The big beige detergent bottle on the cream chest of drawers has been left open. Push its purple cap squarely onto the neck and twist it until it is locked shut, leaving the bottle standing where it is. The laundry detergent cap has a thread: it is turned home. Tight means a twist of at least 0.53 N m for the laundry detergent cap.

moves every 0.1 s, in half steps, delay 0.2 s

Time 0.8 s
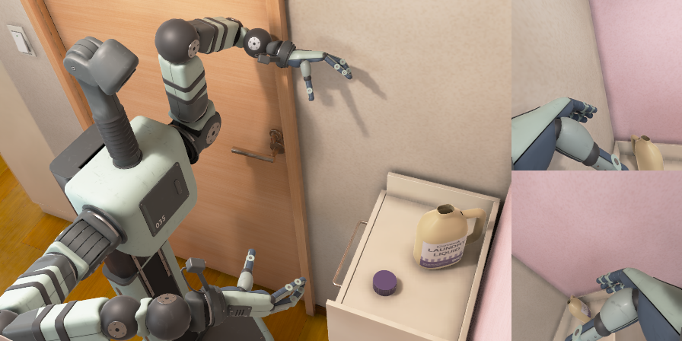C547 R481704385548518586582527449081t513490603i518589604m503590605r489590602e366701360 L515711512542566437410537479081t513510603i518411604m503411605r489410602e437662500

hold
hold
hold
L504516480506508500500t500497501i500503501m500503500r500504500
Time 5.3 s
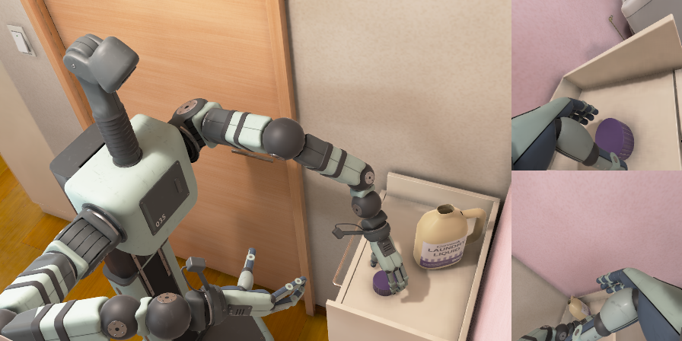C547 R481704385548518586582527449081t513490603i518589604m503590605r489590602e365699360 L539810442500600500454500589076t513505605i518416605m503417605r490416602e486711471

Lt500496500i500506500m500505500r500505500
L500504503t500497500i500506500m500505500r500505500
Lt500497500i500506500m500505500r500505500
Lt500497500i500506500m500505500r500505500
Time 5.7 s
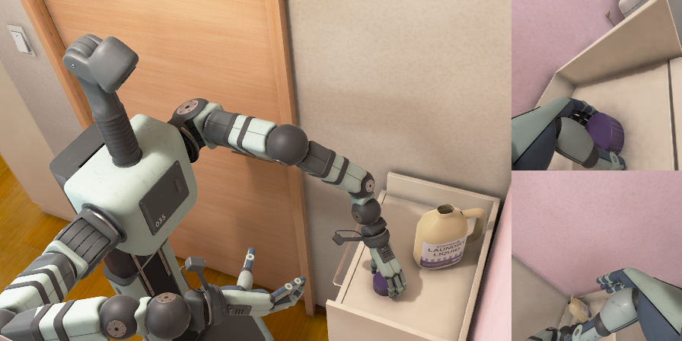C547 R481704385548518586582527449081t513490603i518589604m503590605r489590602e365699360 L539815442500600500454500589066t513501605i518423605m503422605r490421602e488715471

Lt500497500i500506500m500505500r500505500
Lt500497500i500505500m500505500r500505500
Lt500502500i500501500m500505500r500505500
Lm500505500r500505500
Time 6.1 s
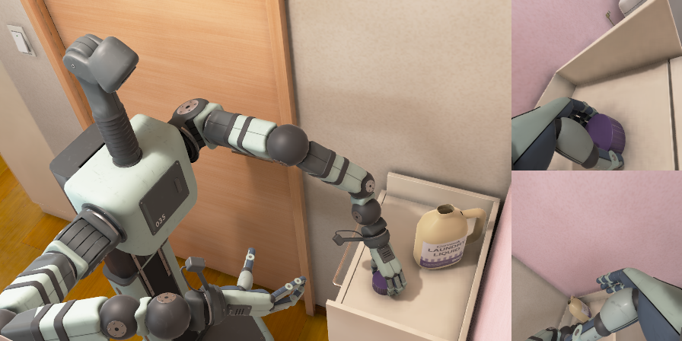C547 R481704385548518586582527449081t513490603i518589604m503590605r489590602e365699360 L539815442500600500454500589056t513497605i518430605m504428605r490427602e488715471

Lt500495500i500503500m500501500r500506500
Lt501479499i500510499m500503499
Lt502466495i500517497m500506498
Lt502465494i499519497m500510498
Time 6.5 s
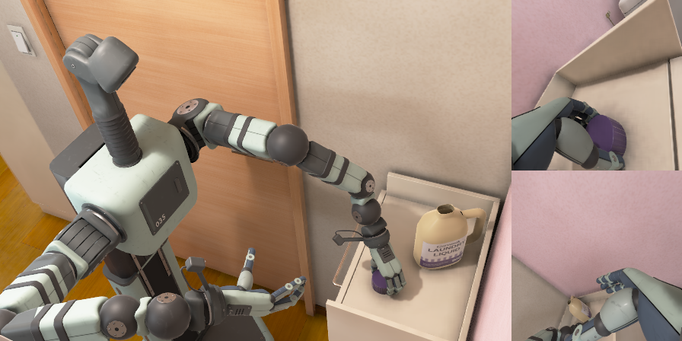C547 R481704385548518586582527449081t513490603i518589604m503590605r489590602e365699360 L539815442500600500454500589054t513499605i518432605m504432605r490433602e488715471

L499494501t502465493i499522496m500512498r500505499
L499474501i499522495m500513497
L500450503
L500426503
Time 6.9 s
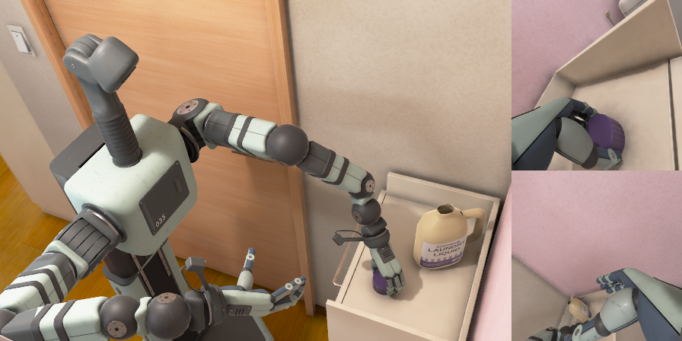C547 R481704385548518586582527449081t513490603i518589604m503590605r489590602e365699360 L539815442500600500454500589050t513494605i518432605m503431605r489436602e488715471

L497410503
L497396503e469440501
L497392503501496501500
L500402503501478501500
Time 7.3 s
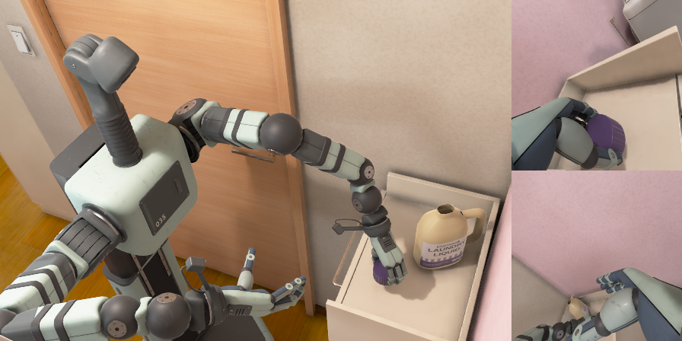C547 R481704385548518586582527449081t513490603i518589604m503590605r489590602e365699360 L539801442500600500454500589050t513495605i518433605m503432605r489437602e484705472

L500414503500458500500e447432504
L499422501500444500500e445428514
L500424503500440500500e448432523
L505426506500440500500e456446526
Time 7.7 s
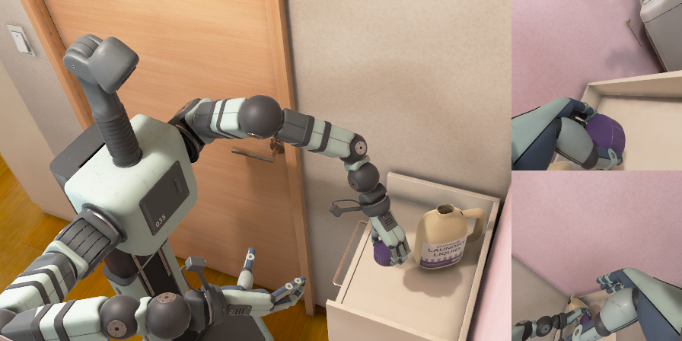C547 R481704385548518586582527449081t513490603i518589604m503590605r489590602e365699360 L539781442500600500441500581050t513495605i518433605m503432605r489437602e474691472

L514428509500440500500e469458528
L525432516500438500500e483472526
L536440522500438500500e492488509
L547452528500440500500
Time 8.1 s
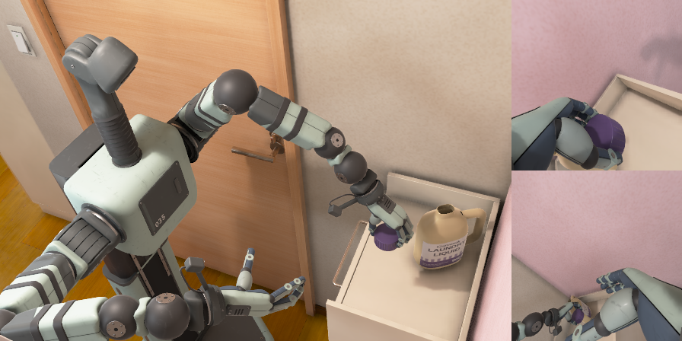C547 R480704385548518586582527449081t513490603i518589604m503590605r489590602e365699360 L540766443500600500412500548050t513495605i518433605m503432605r489437602e464678477

L555464531501440501500
L560478535501440501500
L566488538500440500500
L566498538500440500500
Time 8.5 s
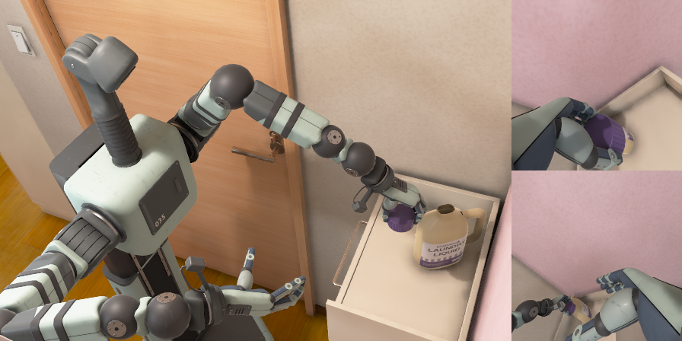C547 R481704385548518586582527449081t513490603i518589604m503590605r489590602e365699360 L549755447499600500400499506050t513495605i518433605m503432605r489437602e464678478

L566502541500440500500
L566504541501440499500
L563504538501442499500
L551504530500452500500t501464492m501512498
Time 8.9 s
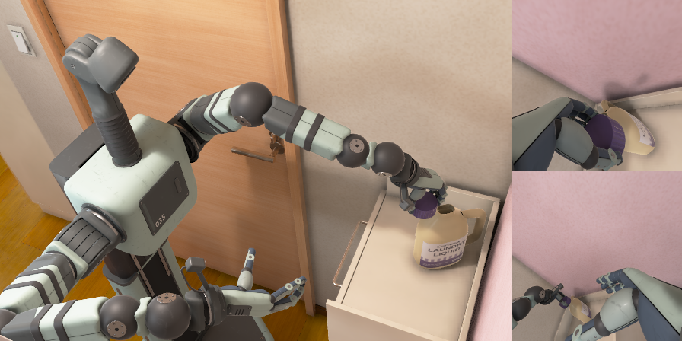C547 R481704385548518586582527449081t513490603i518589604m503590605r489590602e365699360 L563754454499600500407499462050t513495605i518433605m503432605r489437602e473689474

L537502523500464500500
L529500520499470499500e554594521
L516500518500480500500
L504498513501492499500
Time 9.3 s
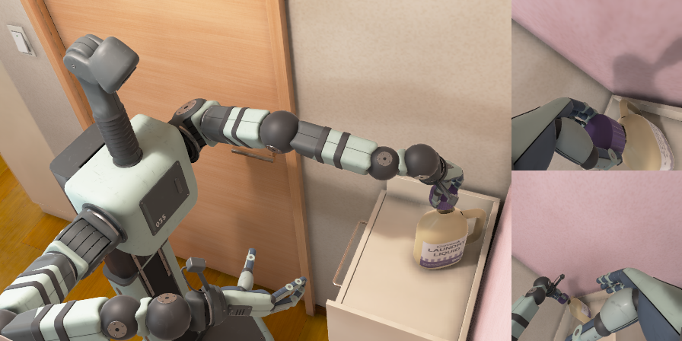C547 R481704385548518586582527449081t513490603i518589604m503590605r489590602e365699360 L575755460499600500426499432050t513495605i518433605m503432605r489437602e486708472

L497498505
hold
hold
hold
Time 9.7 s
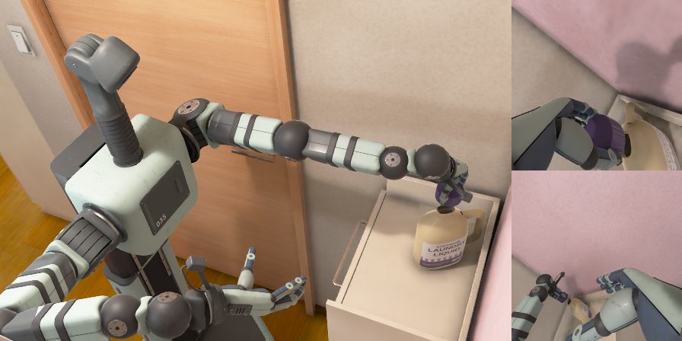C547 R481704385548518586582527449081t513490603i518589604m503590605r489590602e365699360 L578755461500600500433500426050t512495605i518433605m503432605r489437602e491717475

hold
hold
L494504505
L494508505
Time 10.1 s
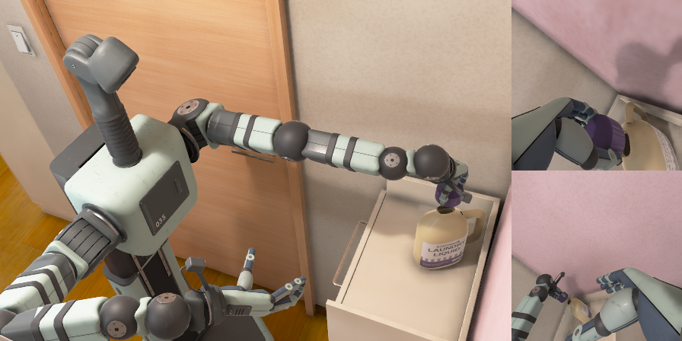C547 R481704385548518586582527449081t513490603i518589604m503590605r489590602e365699360 L578755461500600501433500426050t512495605i518433605m503432605r489437602e491717475

L494512505
L496512504
L496512504
L494512505
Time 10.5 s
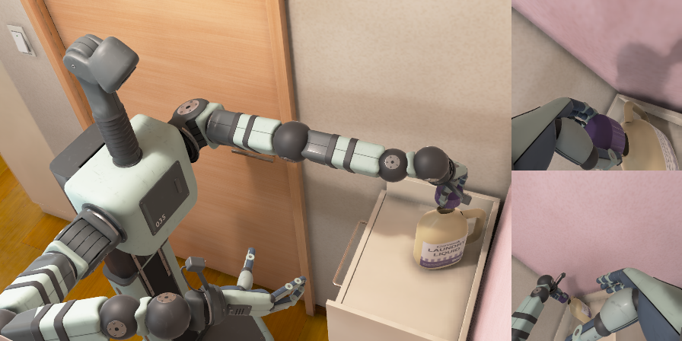C547 R481704385548518586582527449081t513490603i518589604m503590605r489590602e365699360 L577757461500600501433500426050t512495605i518433605m503432605r489437602e491717475

L494512505
L496510504
L494510505
L495510507
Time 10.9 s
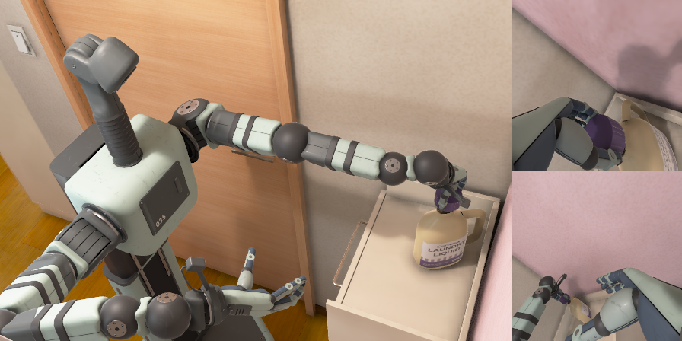C547 R481704385548518586582527449081t513490603i518589604m503590605r489590602e365699360 L577760461500600501433500426050t512495605i518433605m503432605r489437602e490717474

L496510504
L496512504
L496512504
L496512504
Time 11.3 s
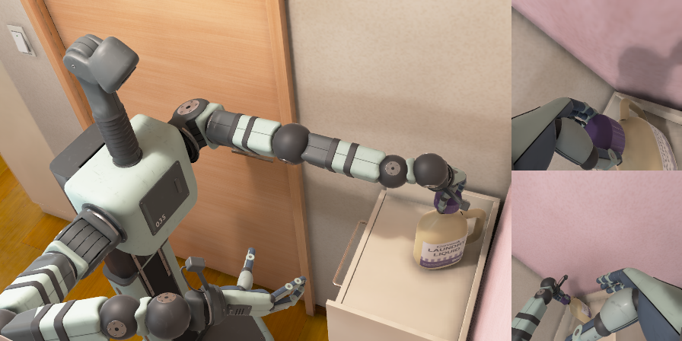C547 R481704385548518586582527449081t513490603i518589604m503590605r489590602e365699360 L577762461500600501433500426050t512495605i518433605m503432605r489437602e490718474

L496512504
L494510505
L494510505
L496510504
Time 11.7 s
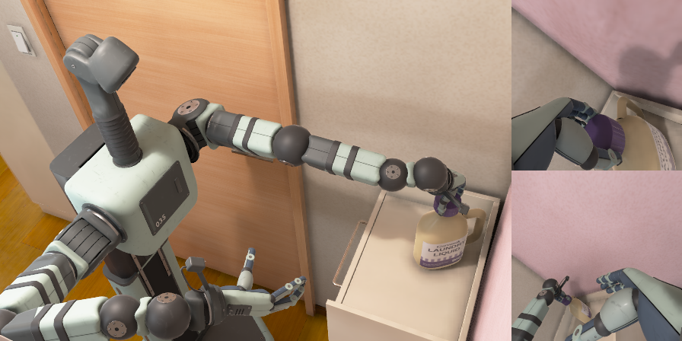C547 R481704385548518586582527449081t513490603i518589604m503590605r489590602e365699360 L578765461500600501433500426050t512495605i518433605m503432605r489437602e490719474

L496512504
L497510505
L497510505
L497512505
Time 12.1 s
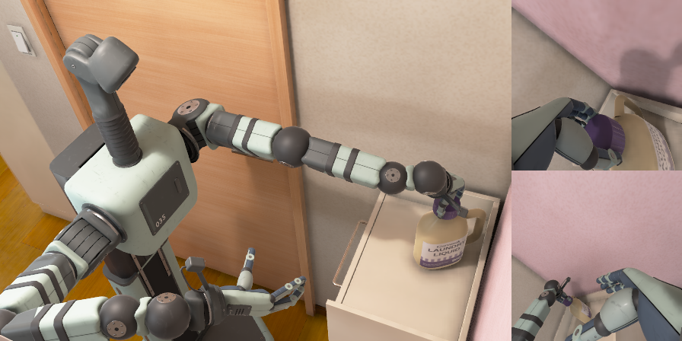C547 R481704385548518586582527449081t513490603i518589604m503590605r489590602e365699360 L577767461500600501433500426050t512495605i518433605m503432605r489437602e490719473

L496512504
L494510505
L494512505499500501500
L496516504
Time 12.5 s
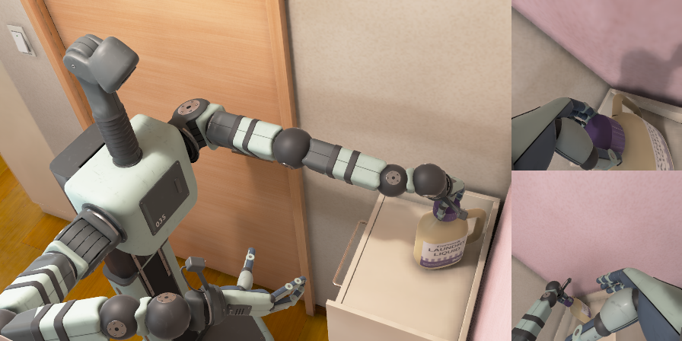C547 R481704385548518586582527449081t513490603i518589604m503590605r489590602e365699360 L578769461501600501433501426050t512495605i518434605m503432605r489437602e490720473

L497500505500500500500
hold
hold
L496500504499500501500
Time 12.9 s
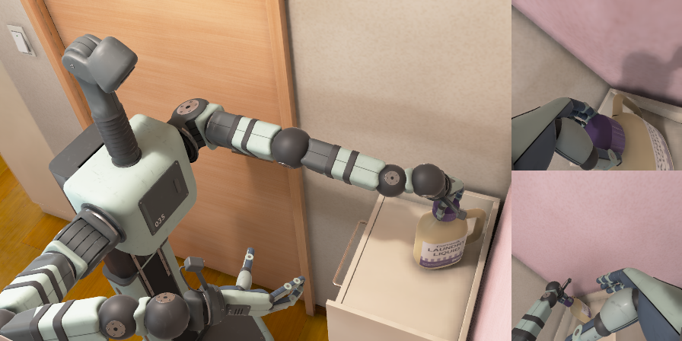C547 R481704385548518586582527449081t513490603i518589604m503590605r489590602e365699360 L577769461501600501433501426050t512495605i518434605m503432605r489437602e490720473

hold
hold
L497502505t503464492r501503500
L496506504500508503500
L497512503500522503500
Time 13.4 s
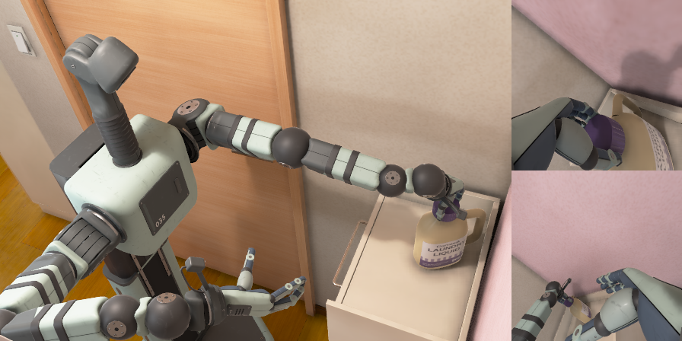C547 R481704385548518586582527449081t513490603i518589604m503590605r489590602e365699360 L577769461501600500433501426050t512495605i518434605m503432605r489437602e490719473

L497514503499552501500
L496516501499582501500
L494518500499598501500
L494518500499600501500
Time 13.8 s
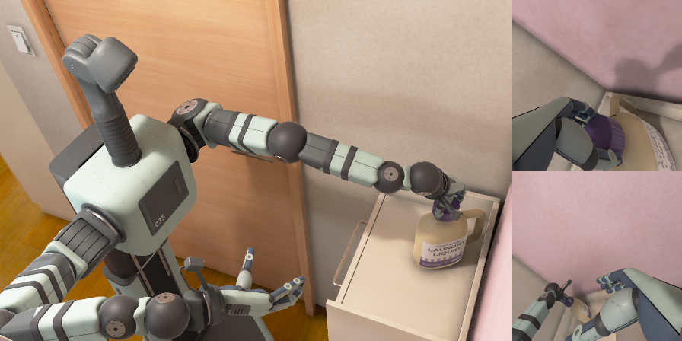C547 R480704385548518586582527449081t513490603i518589604m503590605r489590602e365699360 L577769461501600501421501439050t512495604i518434605m503433605r490437602e488712473

L494518500500600503500
L494520500500600503500
L494520500499602501500
L494520503500602500500
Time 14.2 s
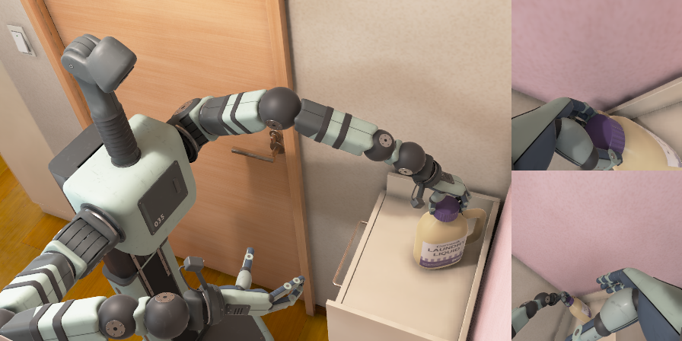C547 R480704385548518586582527449081t513490603i518589604m503590605r489590602e366699360 L577770461501600500400501504050t513495604i518434605m503432605r490437602e487697482

L494522503501602501500
L496522504501594501500
L497520508501560501500m500511498r500505499
L498520510500526500500
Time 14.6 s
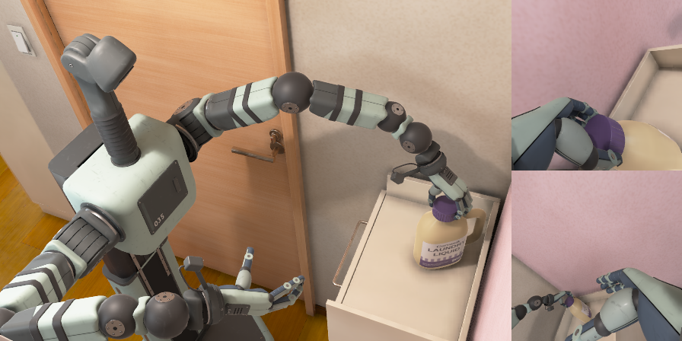C547 R480704385548518586582527449081t513490603i518589604m503590605r489590602e366699360 L576770460501600500428500569050t512496604i518434605m503433605r490438602e495702497

hold
L497520505500500503500
L500500503500500500500
L500500503501500501500
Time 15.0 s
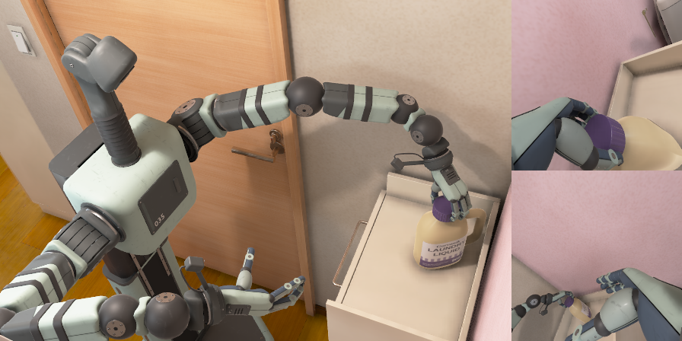C547 R480704385548518586582527449081t513490603i518589604m503590605r489590602e366699360 L576770460501600500449501586050t514496604i518434605m503433605r489439602e500710503

L498502504500500503500t501472496i499515497m501508498r500503500
L495502507500498503500t500490500i500505500m500503500r500501500
Lt500501500i500499500m499500500r500499500
L496502504500498500500m499500500
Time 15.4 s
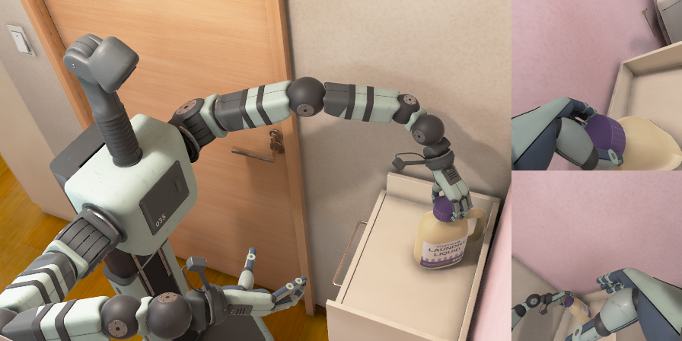C547 R481704385548518586582527449081t513490603i518589604m503590605r489590602e365699360 L576770460500600500449500586050t513496604i518434605m503433605r489439602e500710503

L496502504t500501500m500499500r500499500
Li500499500r500499500
Lt500502500i500498500m501497500r500497500
Lt500504500i500492500m501492500r500491500
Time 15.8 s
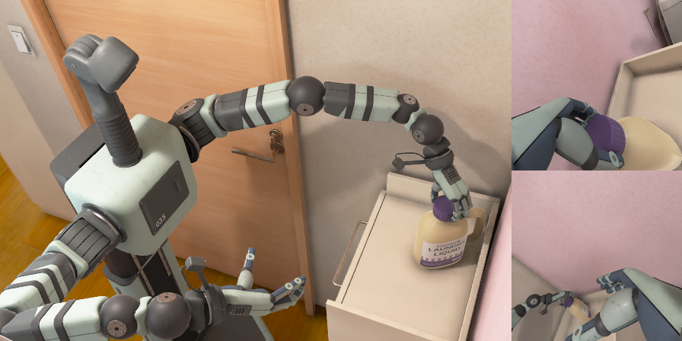C547 R481704385548518586582527449081t513490603i518589604m503590605r489590602e365699360 L576770460500600500448500585054t513498604i518432605m502431605r489437602e500709503

Lt500505500i500487500m501489500r500485500
L496496504t500506500i500488500m500489500r501484500
L494496505500494503500t500503500r501489500
L494498503501464504500
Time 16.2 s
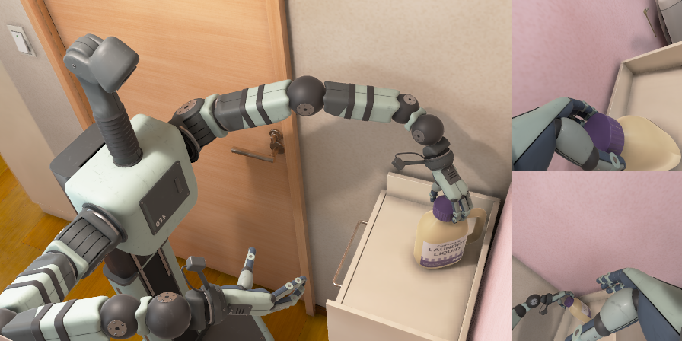C547 R481704385548518586582527449081t513490603i518589604m503590605r489590602e365699360 L576771461500600500448500585065t513502604i518424605m503424606r489428602e500709503

L496498498500430503500t500499500r500498500
L496496498501408499500
L496498501503400500500
L499498501503398500500
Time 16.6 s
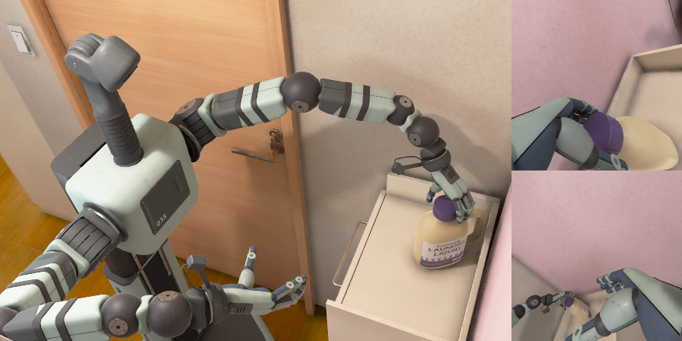C547 R481704386548518586582527449081t513490603i518589604m503590605r489590602e365699360 L576771461497600500428498570075t513505604i518417605m503417605r490418602e496701498

L501500501503396500500
L503502503503396500500
L503502503501398501500
L500502503500408500500
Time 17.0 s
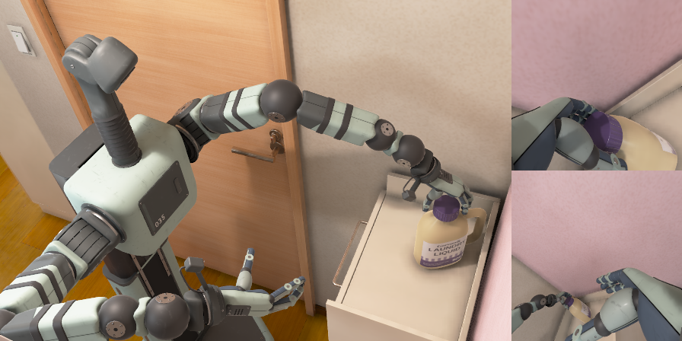C547 R480704385548518586582527449081t513490603i518589604m503590605r489590602e365699360 L576770461498600500400498505074t513504604i518417605m503417605r490417602e486696483

L500502503500418500500
L498500504501430501500t499497500i500503500m500501500r500501500e528604483
L496502504501456501500t499494500i500506500m500505500r500505500
L494500505503480500500t500494500i500506500
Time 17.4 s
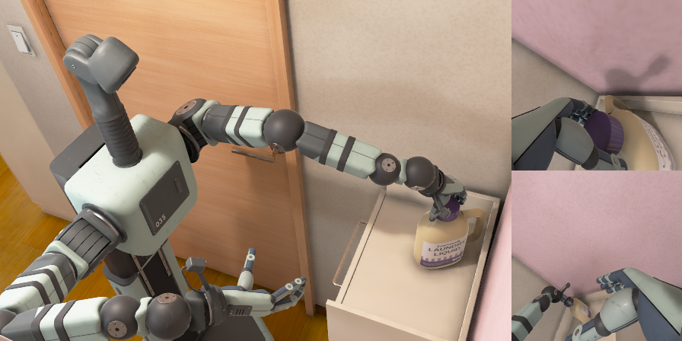C547 R481704385548518586582527449081t513490603i518589604m503590605r489590602e365699360 L577770461499600500419499441074t513504604i518417605m503417605r490417602e487710473

Lt500494500i500506500m500505500r500505500
Lt500494500i500506500m500505500r500505500
Lt500494500i500506500m500505500r500505500
Lt500494500i500501500m500505500r500505500
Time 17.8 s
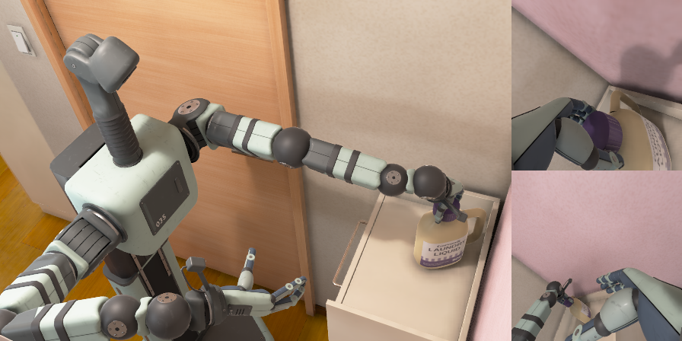C547 R481704385548518586582527449081t513490603i518589604m503590605r489590602e365699360 L577770461498600501433499425062t513498604i518424605m503422605r490422602e490719473

Lt500495500m500505500r500505500
Lt500501500m500505500r500505500
Lt501488499i500508500m500503499r500504500
Lt502475496i499516499m500506499
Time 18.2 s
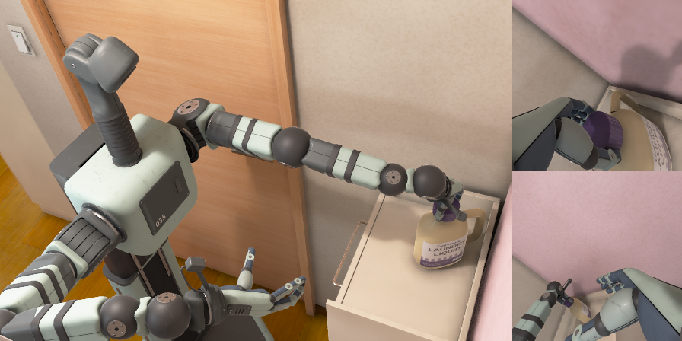C547 R481704385548518586582527449081t513490603i518589604m503590605r489590602e365699360 L576770461498600501433499426054t513493604i518427605m503427606r490428602e490719473

Lt503464491i499521497m500510498
hold
Lt502465491i499522497m501512498r500503500
hold
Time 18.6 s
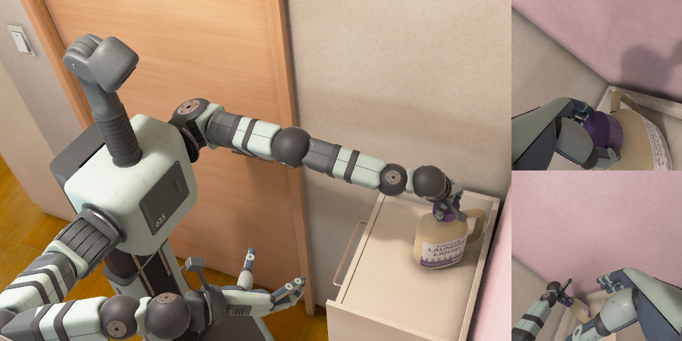C547 R481704385548518586582527449081t513490603i518589604m503590605r489590602e365699360 L576770461498600501433499426050t513491604i518428605m503428605r490432602e490719473

L495500507m501513498r500505499
L494500508
L494500508
hold
hold
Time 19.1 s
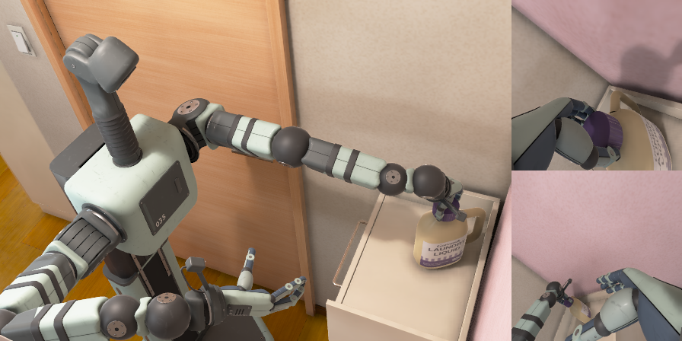C547 R481704385548518586582527449081t513490603i518589604m503590605r489590602e365699360 L576770461498600501433499426050t513491604i518429605m503428605r489434602e490719473

L495502507500504500500
L495508507499512499500
L496512504499528499500
L497514503500560500500
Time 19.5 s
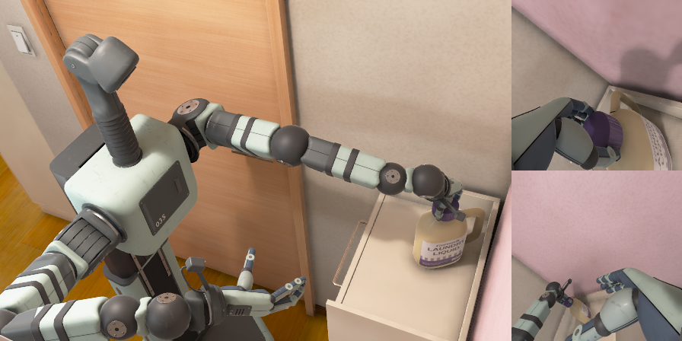C547 R481704385548518586582527449081t513490603i518589604m503590605r489590602e365699360 L576770462498600501432499427050t513491604i518429605m503428605r489434602e489717473

L497516503499588501500
L494518503499600501500
L496520501499602501500
L496520501499602501500
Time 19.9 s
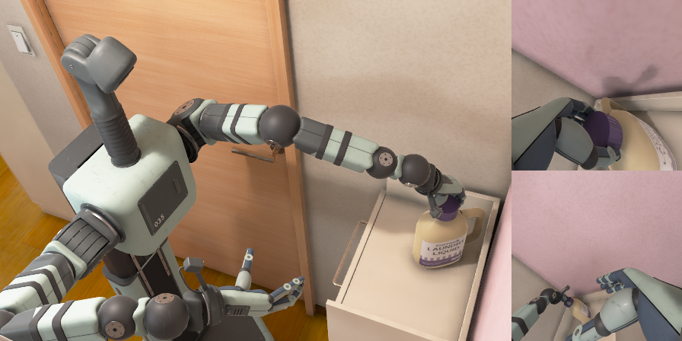C547 R480704385548518586582527449081t513490603i518589604m503590605r489590602e365699360 L576771462499600500406500465050t513491604i518429605m503428605r489434602e485704474

L496520501499602501500
L496522501499600501500t501464490m501512498
L496522501499600501500
L496520501499602501500t503464490m501511498r500504500
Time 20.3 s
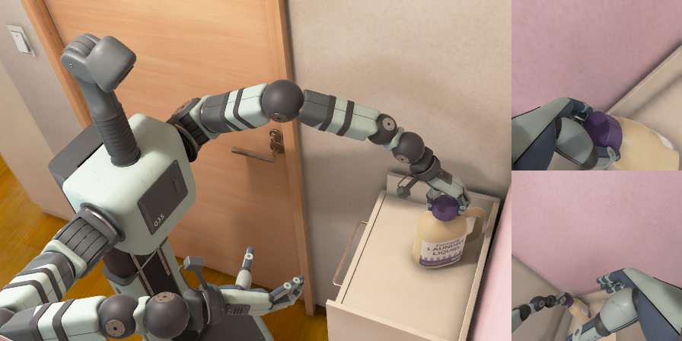C547 R480704385548518586582527449081t513490603i518589604m503590605r489590602e366699360 L576771462499600501407499536050t513491604i517429605m503428605r489434602e488697485

L497520505499588501500
L498520510500550500500
hold
hold
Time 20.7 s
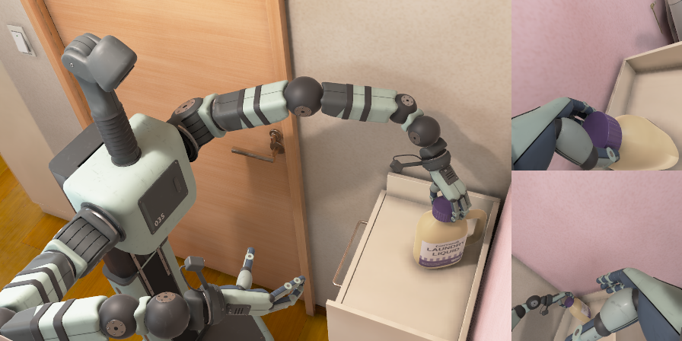C547 R481704385548518586582527449081t513490603i518589604m503590605r489590602e366699360 L575771462499600500447500585050t512491604i518429605m503428605r489434602e499708501

L497520505500500503500
hold
Lr501505499
L501500504500500500500
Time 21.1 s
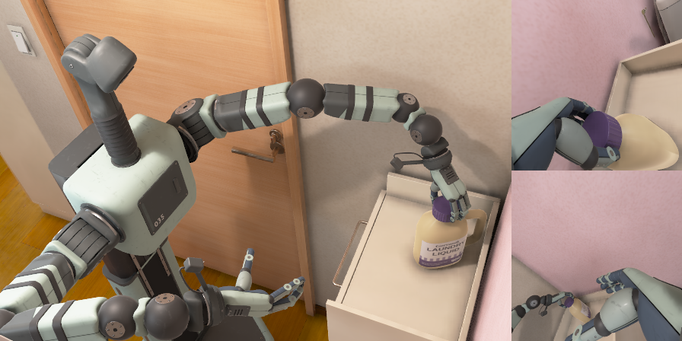C547 R480704385548518586582527449081t513490603i518589604m503590605r489590602e365699360 L575771462499600500449500586050t513491604i517429605m503428605r489434602e501711503

L500500506
L498502504500500500500t501478496i500513499m501507499r500503500
Lt499496500i500502500m500501500r500501500
L497500505499498501500t499500500i500499500m500499500r500499500
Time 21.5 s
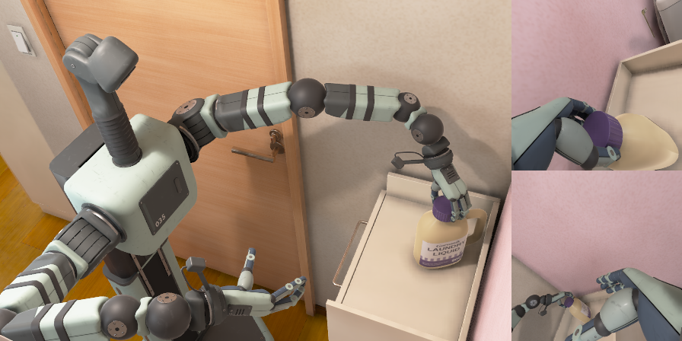C547 R481704385548518586582527449081t513490603i518589604m503590605r489590602e365699360 L576771462499600500449499586050t514491604i518429605m503428605r489435602e501711503

Lt499500500r500499500
L496502504t499500500i500499500m500499500r500499500
Lm500499500r500498500
Lt500503500i499496500m500496500r500496500
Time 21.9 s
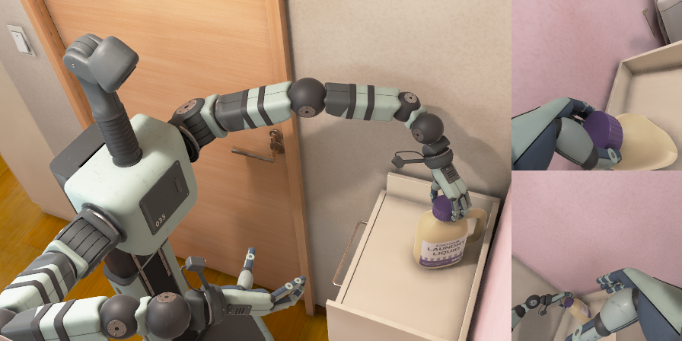C547 R481704385548518586582527449081t513490603i518589604m503590605r489590602e365699360 L576771462498600500448499585054t513493604i518427605m503426605r489433602e501711504

Lt500508500i499492500m500492500r500489500
L497498503t500510500i499489500m500488500r500487500
L497492500t500509500i500491500r500488500
L497490497501488499500i500498500m501496500
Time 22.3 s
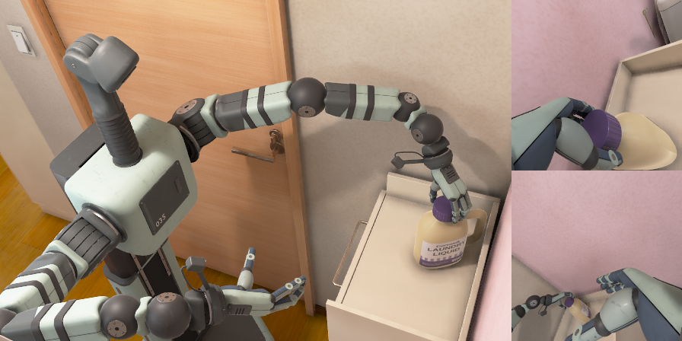C547 R481704385548518586582527449081t513490603i518589604m503590605r489590602e365699360 L576772462498600500448499585065t513498604i517420605m503420605r489426602e501711504

L497494494500460500500t500502500m501501500
L496496496500434500500i500503500m500503500
L496498498503416500500i501499499m500503500
L497498500503406500500i501498499
